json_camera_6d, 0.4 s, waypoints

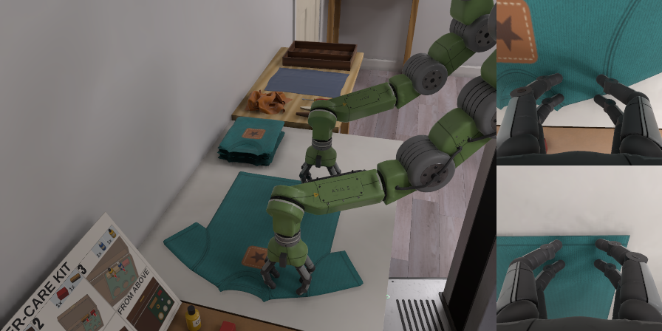R 228 62 1459, 5 82 57, 95 14 -27, 49, tips 18 -33 147, 18 32 147, -18 32 147, -18 -32 147. L 99 290 1142, 5 82 58, 95 14 -28, 50, tips 18 33 147, 18 -33 147, -18 -33 147, -18 33 147. Base. Camera 916, -5 -82 -57
{"right": {"position": [0.228, 0.062, 1.459], "rotation": [0.302, -0.557, 0.774, 0.952, 0.135, -0.274], "gripper": 0.049, "thumb": [0.018, -0.033, 0.147], "index": [0.018, 0.032, 0.147], "middle": [-0.018, 0.032, 0.147], "ring": [-0.018, -0.032, 0.147]}, "left": {"position": [0.099, 0.290, 1.142], "rotation": [0.308, -0.562, 0.767, 0.950, 0.136, -0.282], "gripper": 0.050, "thumb": [0.018, 0.033, 0.147], "index": [0.018, -0.033, 0.147], "middle": [-0.018, -0.033, 0.147], "ring": [-0.018, 0.033, 0.147]}, "base": [0.000, 0.000, 0.000]}

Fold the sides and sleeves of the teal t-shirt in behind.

{"right": {"position": [0.229, 0.064, 1.461], "rotation": [0.302, -0.556, 0.774, 0.952, 0.136, -0.274], "gripper": 0.050, "thumb": [0.018, -0.033, 0.147], "index": [0.018, 0.033, 0.147], "middle": [-0.018, 0.033, 0.147], "ring": [-0.018, -0.033, 0.147]}, "left": {"position": [0.098, 0.294, 1.145], "rotation": [0.309, -0.562, 0.768, 0.950, 0.137, -0.282], "gripper": 0.051, "thumb": [0.018, 0.033, 0.147], "index": [0.018, -0.033, 0.147], "middle": [-0.018, -0.033, 0.147], "ring": [-0.018, 0.033, 0.147]}, "base": [0.000, 0.000, 0.000]}
